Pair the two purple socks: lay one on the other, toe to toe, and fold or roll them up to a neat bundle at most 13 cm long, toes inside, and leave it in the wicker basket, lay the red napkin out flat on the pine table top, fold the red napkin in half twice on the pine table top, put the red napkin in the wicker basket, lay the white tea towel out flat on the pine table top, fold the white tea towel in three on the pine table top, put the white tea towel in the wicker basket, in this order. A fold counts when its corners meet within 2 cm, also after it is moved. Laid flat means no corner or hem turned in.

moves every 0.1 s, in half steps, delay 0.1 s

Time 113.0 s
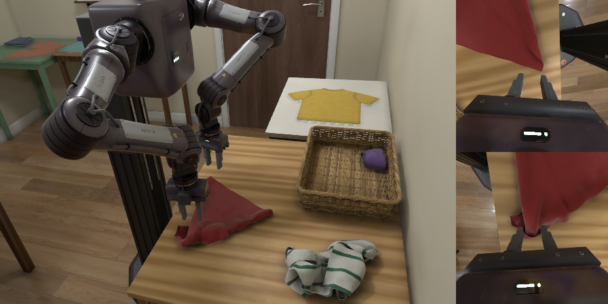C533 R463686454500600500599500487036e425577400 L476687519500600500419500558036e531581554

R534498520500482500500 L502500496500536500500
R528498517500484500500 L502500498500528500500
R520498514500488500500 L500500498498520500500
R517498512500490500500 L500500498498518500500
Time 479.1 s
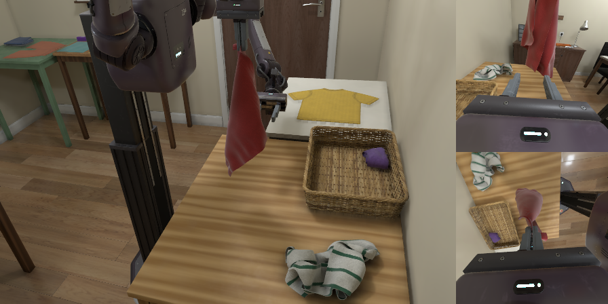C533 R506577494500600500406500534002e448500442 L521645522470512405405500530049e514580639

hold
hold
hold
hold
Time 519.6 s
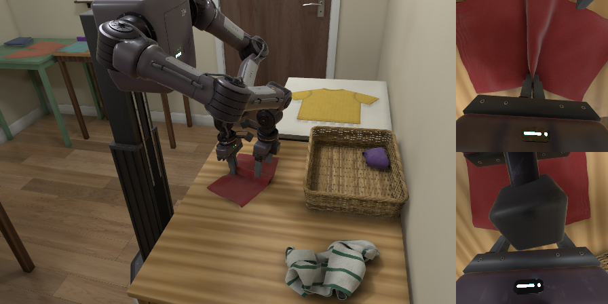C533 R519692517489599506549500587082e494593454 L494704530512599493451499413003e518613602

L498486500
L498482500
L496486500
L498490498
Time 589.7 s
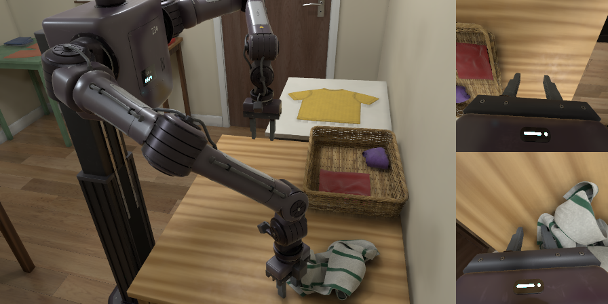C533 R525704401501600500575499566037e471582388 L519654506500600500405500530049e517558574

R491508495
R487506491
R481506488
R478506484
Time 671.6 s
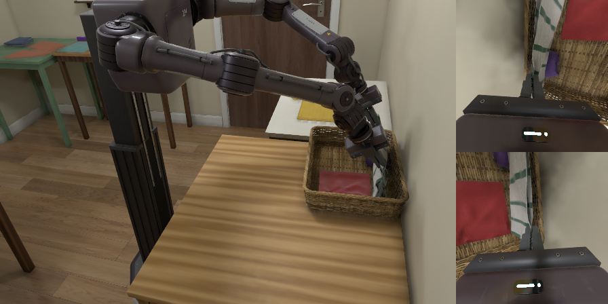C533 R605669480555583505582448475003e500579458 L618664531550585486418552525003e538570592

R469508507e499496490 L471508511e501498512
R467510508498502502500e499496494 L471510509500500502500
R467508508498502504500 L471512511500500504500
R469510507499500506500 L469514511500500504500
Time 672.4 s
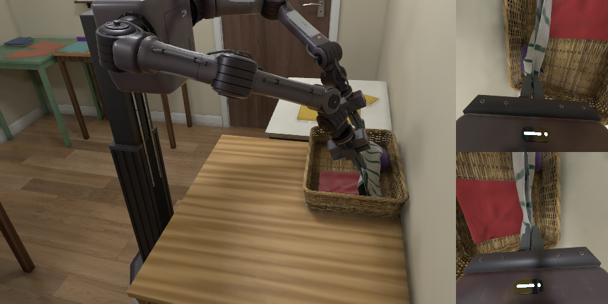C533 R593673484551586504584452475003e498577451 L607670536546587485416548525003e537570600

hold
hold
hold
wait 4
R484510502500500504500 L487510505498500504500
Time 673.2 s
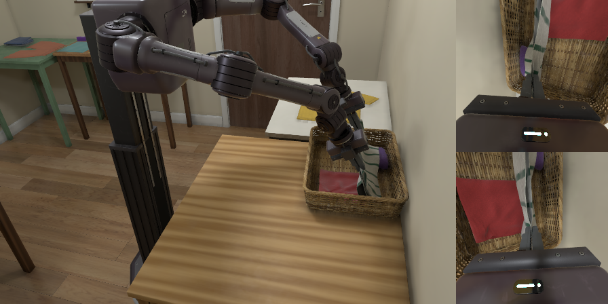C533 R593674484550586504584452475003e498578451 L606670536545588485416548525003e537570600

R473522507499500508500 L477526509499500508500
R465530510499500510500 L469538513499500510500
R463532510497502512500 L463542514499500512500
R459536512498502514500 L461544514499500514500
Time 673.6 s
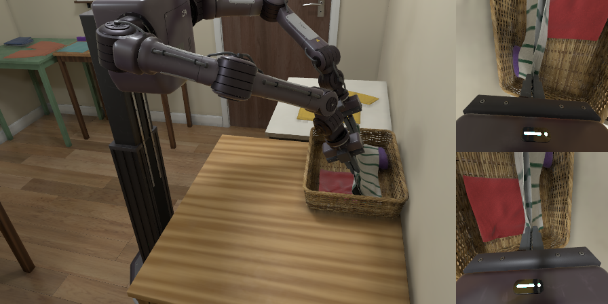C533 R589678486546589504587456476003e498579452 L602675537541590484413544524003e536573601

R459536512500500516500 L461546516502500516500
R461536510500500518500 L461546514502500518500e500518482
R461536510500502520500 L463546512500502520500
R461536510500502520500 L465544512500502520500
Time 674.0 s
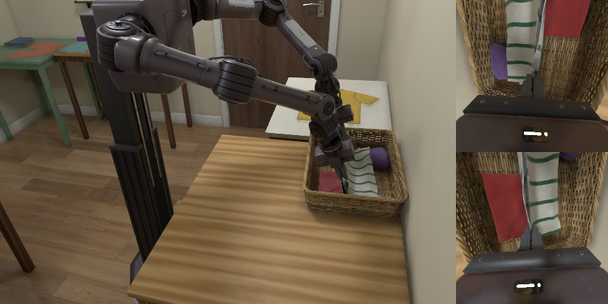C533 R581687489535594503591467475003e498583457 L595686540530594484409533525003e535577601

R461534510500500522500 L463544514502500522500
R465528508500500520500 L467538512504500520500
R467524508502502518500 L469530509504502518500
R468520505501502514500 L473522507504502516500
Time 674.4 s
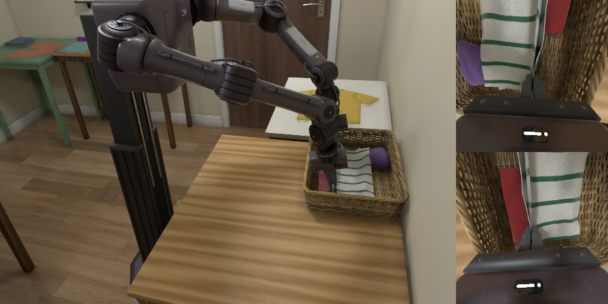C533 R573695491520598504595482474003e499588465 L588695543515598484405518525003e535582597

R472514503501500512500 L477516507503500512500
R480508500501500508500 L482510504503500508500
R486504501500500504500 L488506503
R488500499 L492502501500500502500
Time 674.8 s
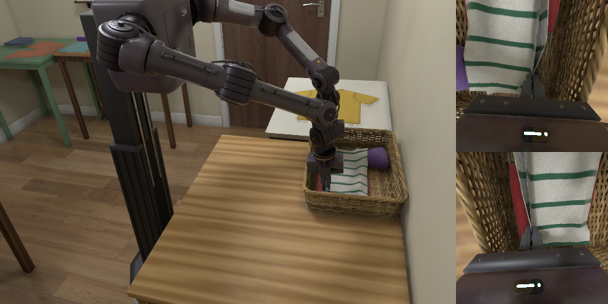C533 R569699493511599505596491474003e498591472 L584700544506599486404509526003e535584594

R490500499500500502500
hold
hold
hold
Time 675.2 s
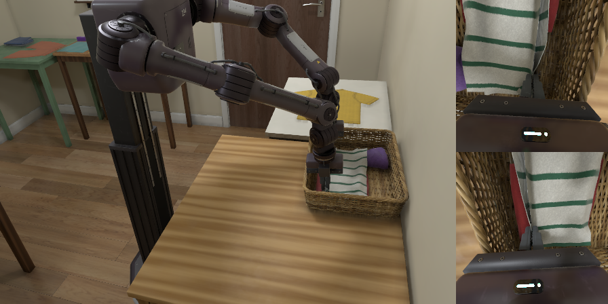C533 R569699493510599505596491474003e498591473 L583700544505599485404508526003e535584594

hold
R498488496500500498500 L502486500502500498500
R505476493499500494500 L510472497499500494500
R515464490499500488500 L519460494499500488500
R525456487498500484500 L527452491498500482500
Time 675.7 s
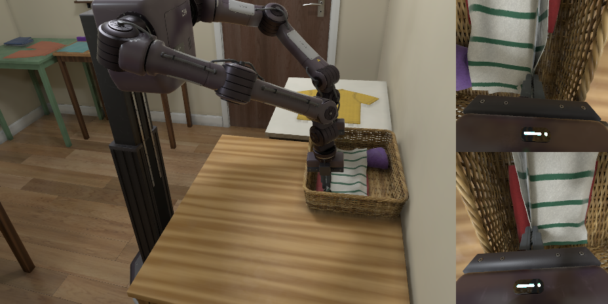C533 R570697492512599505596489474003e499590470 L584697544507599485404510526003e535583595

R535450484498498478500 L535444488498498478500
R540448484497498476500e502468464 L541440486499498476500e502470504
R542448481499500476500 L543442485499498476500e506470499
R546448479499500476500 L542442483499498476500
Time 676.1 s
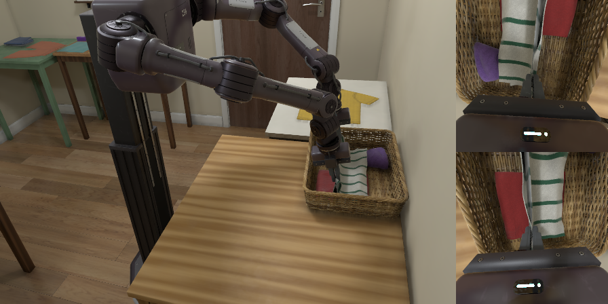C533 R577687490527596504594475475003e499583459 L592686541522596484407525525003e536577600

R546448479500498478500 L540442484500500478500
R546448481500498478500 L542440483500500480500
R546452481500500480500 L544442483500498482500
R546454479500500482500 L542446483502498484500
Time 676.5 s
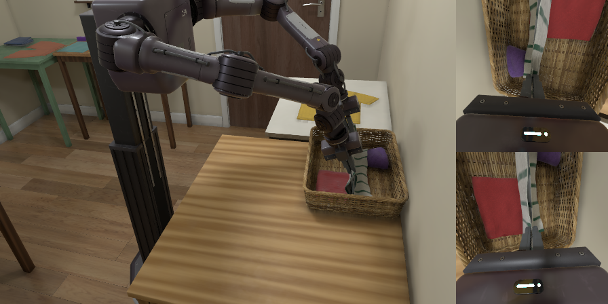C533 R588676486542591504588460476003e498578453 L602674538538591483412541525003e536571601

R546456479500500484500 L542452483502498486500
R544462479501500488500 L540458484503500488500
R542470479501500490500 L539464484503500490500
R540474482501500492500 L537468486
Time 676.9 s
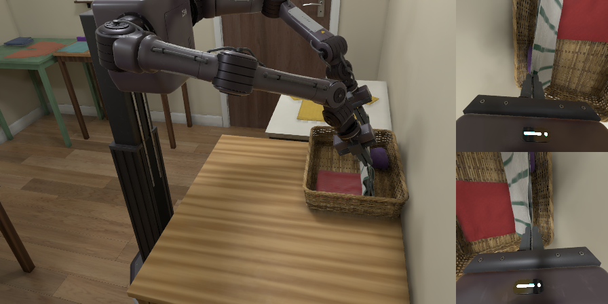C533 R598668482551586505584451475003e499576453 L612663534547587485417549525003e537568597

R535480484 L531478487502498496500
R527486487500500496500 L525486489
R515492490 L515492494502500498500
R507494493 L508494497
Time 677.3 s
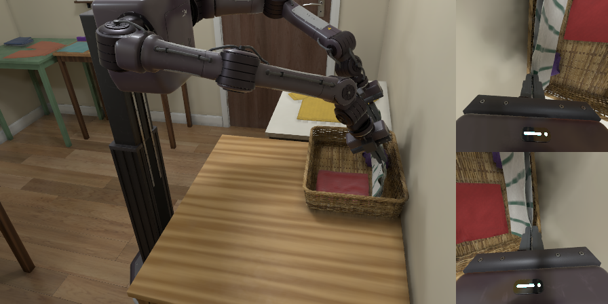C533 R607664479555584505582448475003e500577458 L620659531550586486418552524003e538568591

L502496500
R496496498500500500500
hold
R494498497
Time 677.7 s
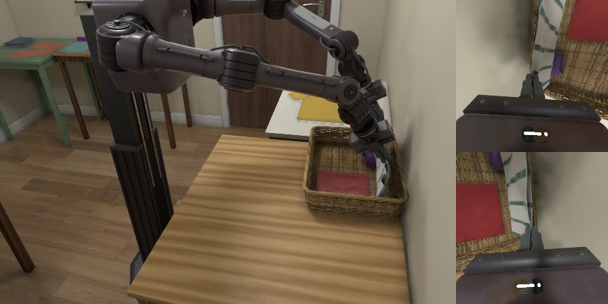C533 R609664479555583506582448475003e501577461 L621658530550585486418552525003e538568590

hold
hold
hold
L496498500
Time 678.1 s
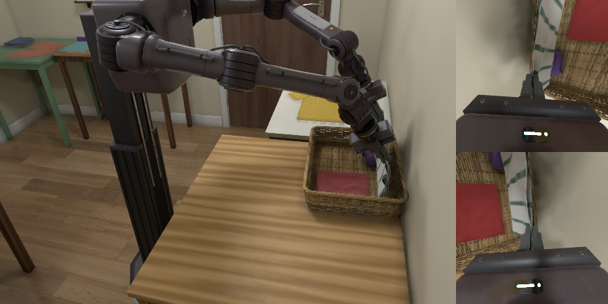C533 R609664479555584506582448475003e501578461 L621658530550585486418552525003e538568590

hold
hold
hold
hold
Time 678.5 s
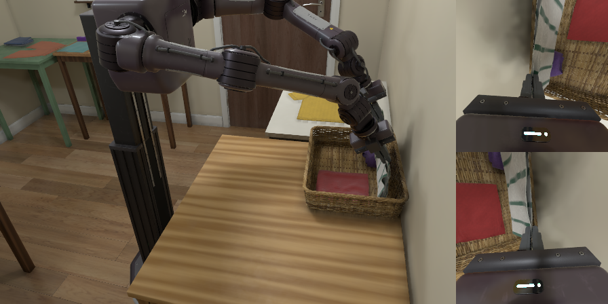C533 R609664479555584506582448475003e501578461 L621659530550585486418552525003e538568590

R492506499 L496506500
R490516499 L494516503
R484520502 L488520503e499506490
R480516504 L483518506e500506496
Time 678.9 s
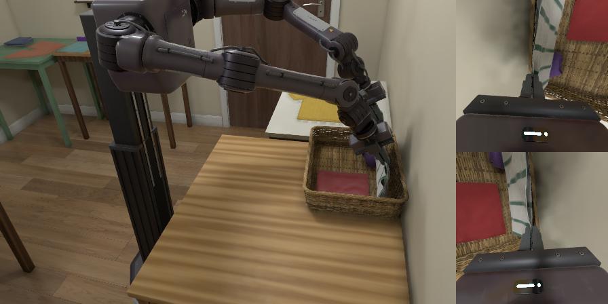C533 R608666479555584506582448475003e500579461 L621661530550585486418552525003e538569590

R474512505 L477512507
R468510505 L471510509498500500500
R467506508498500500500 L471510511
R467506508e497494486 L469510511
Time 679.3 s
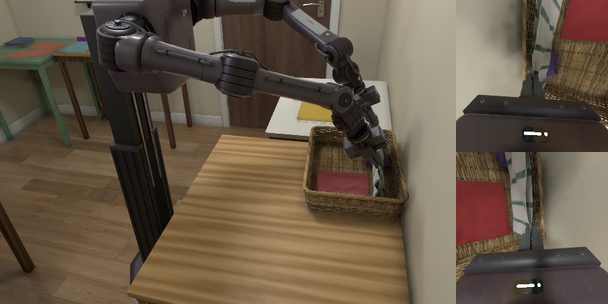C533 R604669480555583506582448475003e499579456 L617664532550585486418552525003e538569593

R467508508498502502500 L469512511500500502500
R465512510498502504500 L469514511
R465514510499502506500 L467518512499502506500
R463518510499502508500 L467524514499502510500
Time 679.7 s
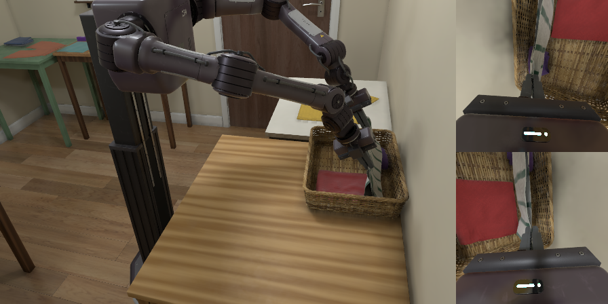C533 R597672483553584504582449475003e498578452 L611667534549586485418551524003e537570598

R461524512499502510500 L467530514501502514500
R459532512499502514500 L465538514502502516500
R457538513500502516500 L465546514500502520500
R457540513498502516500 L465550514500502522500e502520478
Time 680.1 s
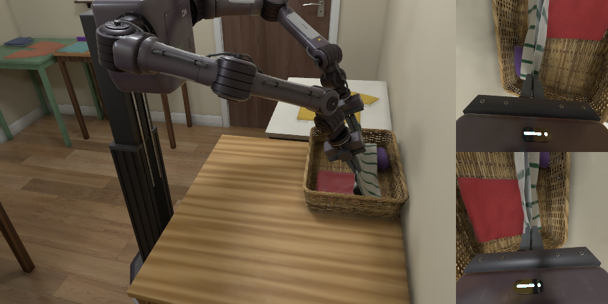C533 R590677485546589503586456474003e498580452 L604674537540590484413543526003e536572600

R459540510498502518500 L465550514503502524500
R459540510500504520500 L465550514503502524500
R459540510500504522500 L465550512503502526500
R459540510501502524500 L465550512505502528500
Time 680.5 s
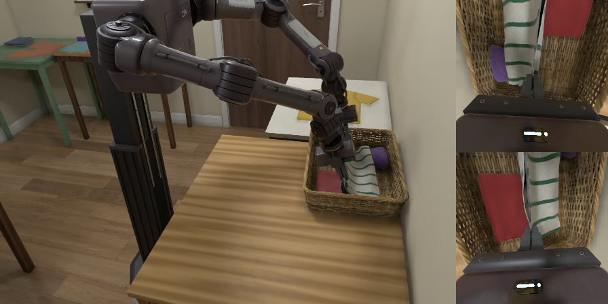C533 R581687489534594502591468473003e498584458 L597686540523596484408527527003e536577596

R461534510502502522500 L469544511505504524500
R463528508502504520500 L471536509502504522500
R466522506502504518500 L473526507502502518500
R472516505501502514500 L477520507503502514500
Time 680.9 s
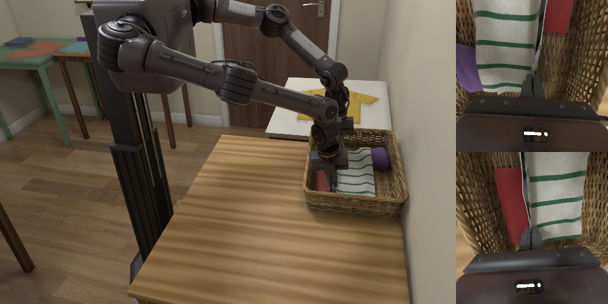C533 R574695491518598503594484470003e499589469 L590696542504599485405508530003e536584587

R478508502501502508500 L482512504503502508500
R484502502500502504500 L488506503502502504500
R486500499
hold
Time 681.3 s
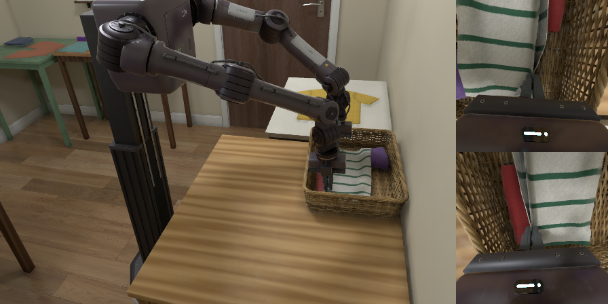C533 R571698492511599504595491469003e498593477 L587700543497599487405501532003e535587583

hold
hold
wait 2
R490498497500500502519 L494498501500500502519
hold
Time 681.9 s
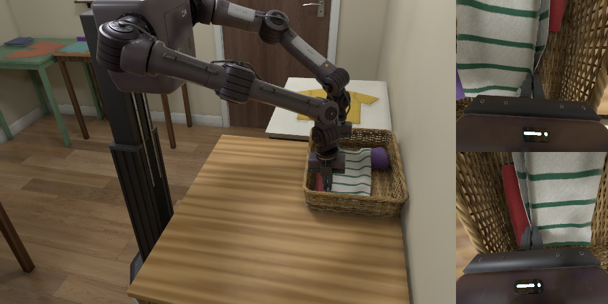C533 R570698493510599504595491469003e498593477 L587700543497599487405501532003e535587582

R490496497500500500500 L496498500
hold
hold
hold
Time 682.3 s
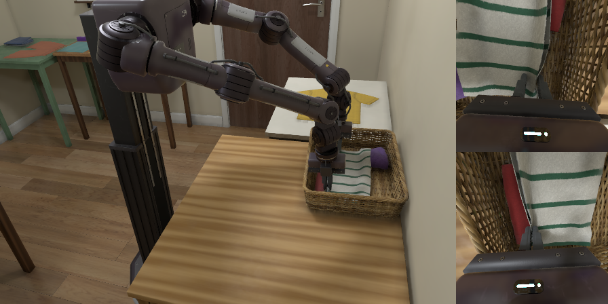C533 R570698492510599504595492469003e498593477 L587700543496599487405500532022e535587582

hold
hold
hold
hold
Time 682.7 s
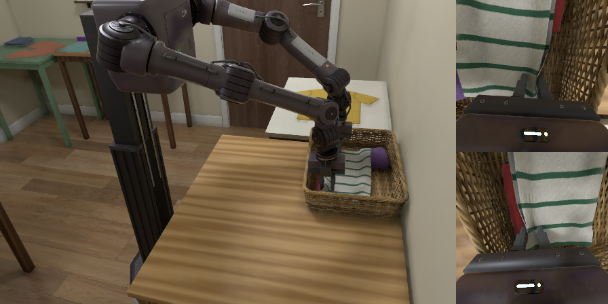C533 R570699492510599504595492469022e498593477 L587700543496599487405500532022e535587582

R490496499502500502500 L490498501502500498500
R484498502505500506500e496504523 L484498504
R478498504507500507500e498502516 L479498506504498500500
R476494505507500507500e499502508 L475500509504498500500
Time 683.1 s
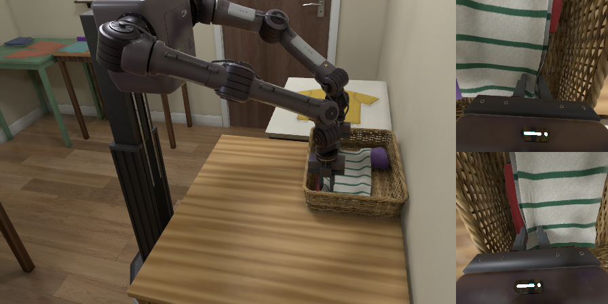C533 R569699493507600506595495469022e498593479 L586700544496599488405500531022e535586584

R474498503505500506500 L473500507
R474498501502500504500 L475498507502500500500
R480496500 L480498504
R486494499 L484498504
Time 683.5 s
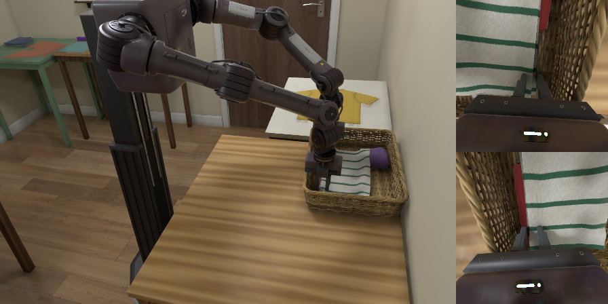C533 R566699494503600509595500469022e498593477 L581701545497599490405500531022e535585588

R488490501 L490490501
R490482499 L496476500
R494470497 L498466496
R496460496 L503458492
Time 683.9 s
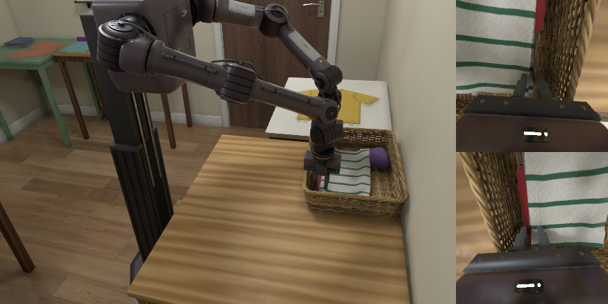C533 R565697494503600509595500469022e499591472 L580698545497599490405500531022e535583591

R500458496 L506456485
R504460496 L510460479
R506466495 L508470481
R502476496 L506478485
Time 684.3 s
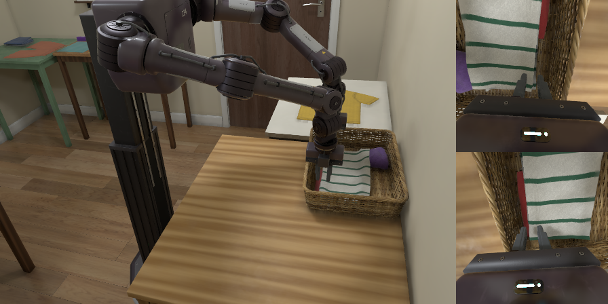C533 R566688493503600509595500469022e500585467 L582689542497599490405500531022e537579591

R498484498 L501486492
hold
hold
hold
R498508498500500496496 L498510482504500498496
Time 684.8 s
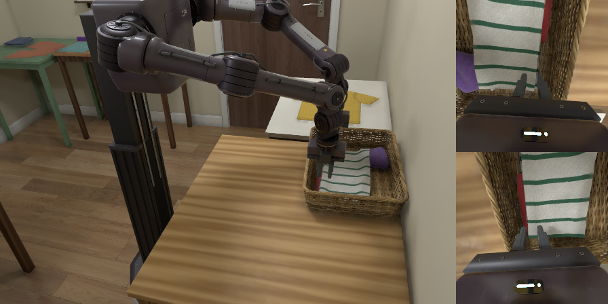C533 R567686493503600509595500469022e500584466 L583687541496599490405500531022e537578590

R502520498499500494491 L500522466510500495491
R504528496497500492500 L500530458512500497500
R506530497497500492490 L500532458512500497490
R502532500497500494500 L497534470508500497500
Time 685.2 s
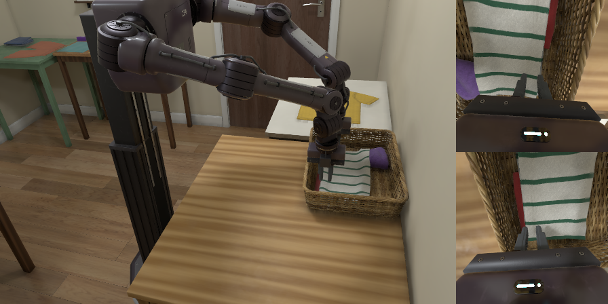C533 R568690493507599508595496469013e500586467 L584691535498600496405500531022e536582579

R498530500 L498534484504500498500
R496526500500500498500 L498530496502500498500
R496518500 L494522501
R492510499 L496514502
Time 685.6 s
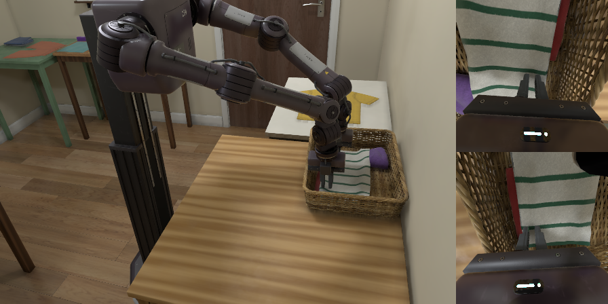C533 R570697493509599507595494469012e499591474 L584699530499600500405500531012e532589567

R492504499 L496506500
L494500499
hold
hold
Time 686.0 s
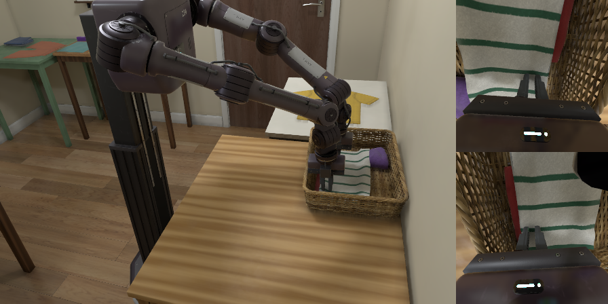C533 R570699493509599507595493469012e498593478 L584702530500600500405500531012e530591565

hold
hold
R490496497
hold
hold
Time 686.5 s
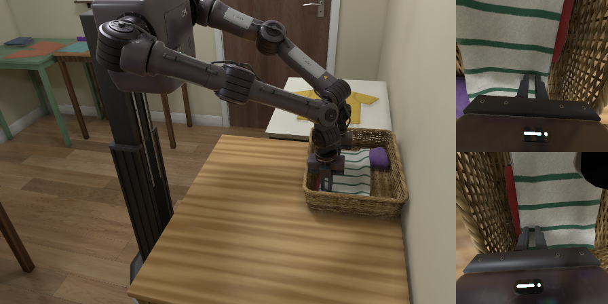C533 R570699493509599507595493469012e498593477 L584702530500600500405500531012e531591565

R492494499
hold
R492496499
hold
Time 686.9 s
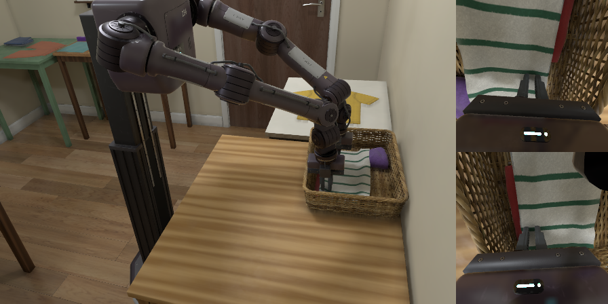C533 R570699493509599507595493469012e498593476 L584702530500600500405500531012e531591565

R490496499 L490498503
R488496499 L487498505
R486496499 L485498508
R484498504502500502500 L481498508502500502500
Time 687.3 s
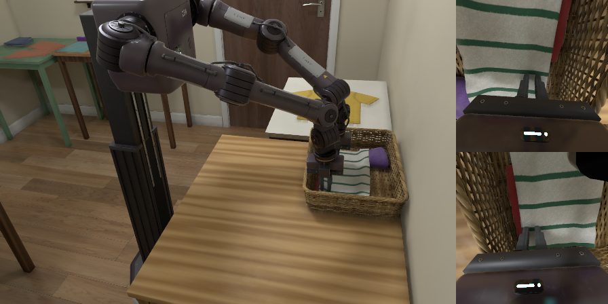C533 R569699493509599507595493469012e498592474 L583702530500600500405500531012e531590566

R484498502 L479498508
R482498502500500504500 L481498508500500502500
R484496502 L481498510
R484496504500500502500 L483498508
